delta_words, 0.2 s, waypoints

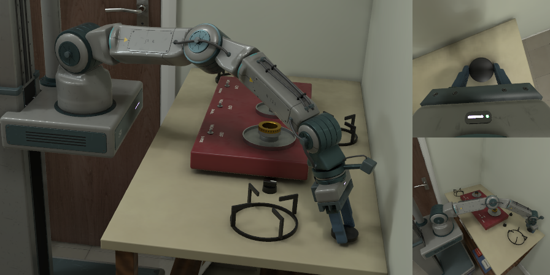R 323 788 1238, 32 94 -15, -41 0 -91, 56. Base. Camera 1627, 1 42 91, 100 -3 0

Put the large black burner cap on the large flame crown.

R left 13 up 34 away 32 ccw 1 close 10 B500500500
